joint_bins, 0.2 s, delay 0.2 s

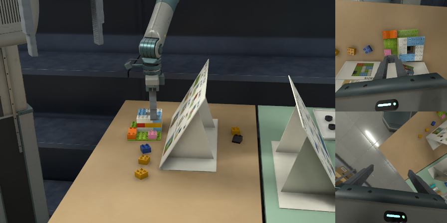R joints 110 5 -97 56 -70 97 -129, 714 -5 1375, 0 0 -100, 0 100 0, 128. L joints 16 91 -73 130 45 -49 115, 241 484 918, 0 0 -100, -85 53 0, 25. Torso joints 924. Base. Camera 1545 -321 1604, -76 51 -40, 56 83 -2

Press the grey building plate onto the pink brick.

128 128 128 128 128 128 128 255 127 126 128 126 127 128 128 0 128 128 128 128
